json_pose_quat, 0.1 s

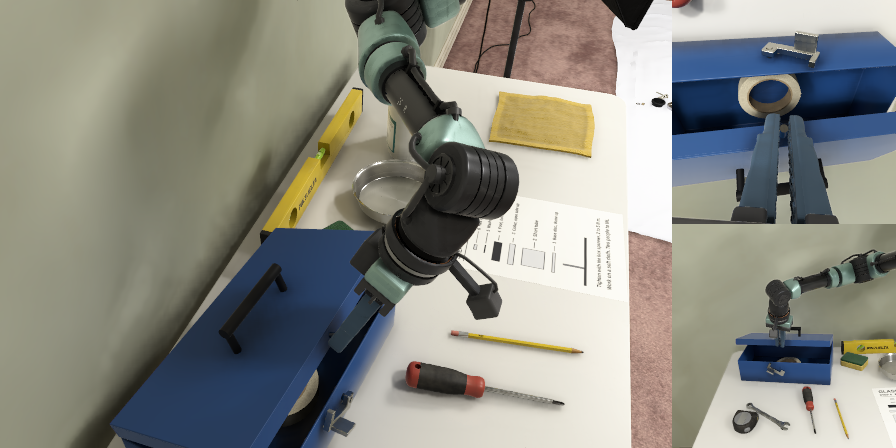R 523 142 173, 34 -26 -90, 87 46 19, 7. Camera 748 497 711, -39 -64 -67, -85 52 0
{"arm": {"position": [0.523, 0.142, 0.173], "rotation": [0.218, 0.518, 0.827, -0.023], "gripper": 0.007}}

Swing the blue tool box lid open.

{"arm": {"position": [0.532, 0.130, 0.201], "rotation": [0.206, 0.510, 0.833, -0.057], "gripper": 0.008}}
